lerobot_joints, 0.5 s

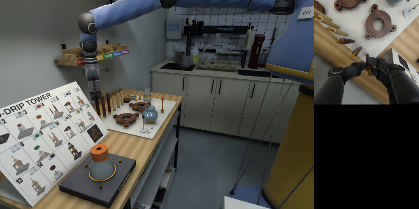R joints 95 27 -124 53 -67 21 24, 997 -384 162, 0 0 -100, -10 99 0, 5, tips 0 -12 176, 15 13 178, -15 17 178. Torso joints 833. Base. Camera 873 518 492, -21 -89 -40, -97 23 1
{"j1.pos": 95.1, "j2.pos": 26.6, "j3.pos": -123.6, "j4.pos": 53.2, "j5.pos": -66.6, "j6.pos": 21.4, "j7.pos": 24.0, "grip.pos": 3, "thumb_x.pos": 0.0, "thumb_y.pos": -12.4, "thumb_z.pos": 176.2, "index_x.pos": 15.2, "index_y.pos": 12.7, "index_z.pos": 177.5, "middle_x.pos": -15.2, "middle_y.pos": 17.2, "middle_z.pos": 177.8, "t1.pos": 833.5, "forward.pos": 0.0, "left.pos": 0.0, "turn_left.pos": 0.0}

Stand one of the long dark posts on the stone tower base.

{"j1.pos": 97.4, "j2.pos": 27.0, "j3.pos": -122.7, "j4.pos": 55.3, "j5.pos": -69.0, "j6.pos": 21.4, "j7.pos": 24.5, "grip.pos": 0, "thumb_x.pos": 0.0, "thumb_y.pos": -7.3, "thumb_z.pos": 174.3, "index_x.pos": 15.2, "index_y.pos": 9.9, "index_z.pos": 176.4, "middle_x.pos": -15.2, "middle_y.pos": 12.8, "middle_z.pos": 176.2, "t1.pos": 833.3, "forward.pos": 0.0, "left.pos": 0.0, "turn_left.pos": 0.0}
